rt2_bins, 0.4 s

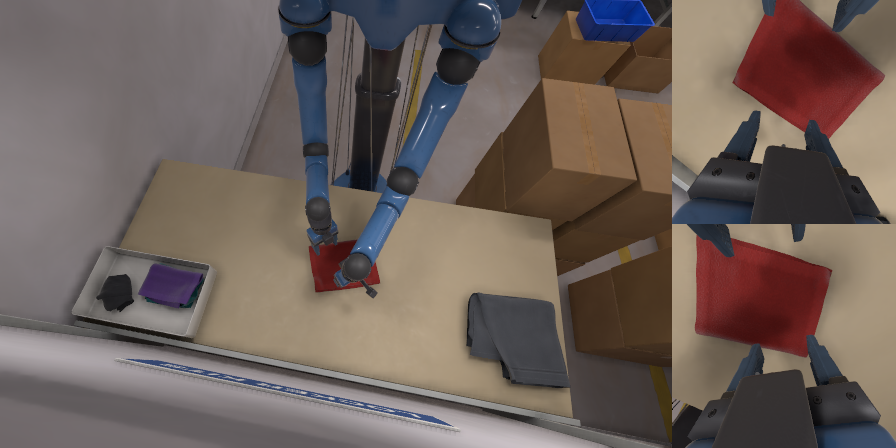R 518 -90 107, 14 10 -98, 68 -73 2, 63. L 616 4 106, -12 -13 -98, -68 73 -1, 65. Base. Camera 911 16 1186, -41 -7 -91, -18 98 0

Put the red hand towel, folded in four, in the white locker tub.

0 108 150 111 131 131 83 71 122 129 111 130 130 82 71 128 128 128
